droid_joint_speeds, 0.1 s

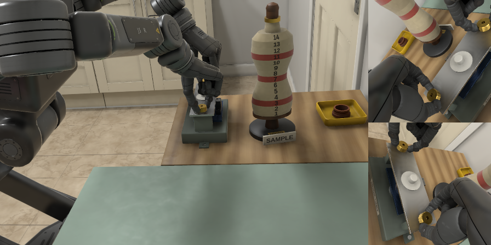R joints 122 43 -117 120 76 -41 40, 465 -83 98, -1 -1 -100, 70 71 -1, 8, tips 14 31 124, 15 63 125, 7 45 63, -10 43 56, -22 42 51. L joints 111 41 -103 124 60 -63 68, 464 74 98, 0 0 -100, -91 42 0, 7, tips 16 -32 124, 15 -64 125, 6 -45 63, -10 -43 56, -22 -42 51. Torso joints 182. Base. Camera 559 -919 518, -15 86 -48, 99 11 -10

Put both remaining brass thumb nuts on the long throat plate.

[-0.59, -0.16, 0.69, 0.19, -0.69, -1.34, 1.64, 1.00, 0.000, 0.000, 0.000, 0.000, 0.000, 0.000, 0.000, 0.000, 0.000, 0.000, 0.000, 0.000, 0.000, 0.000, 0.000, 0.14, 0.09, -0.23, -0.41, 1.24, 0.81, -2.26, 1.00, 0.000, 0.000, 0.000, 0.000, 0.000, 0.000, 0.000, 0.000, 0.000, 0.000, 0.000, 0.000, 0.000, 0.000, 0.000, 0.008, 0.000, 0.000, 0.00]
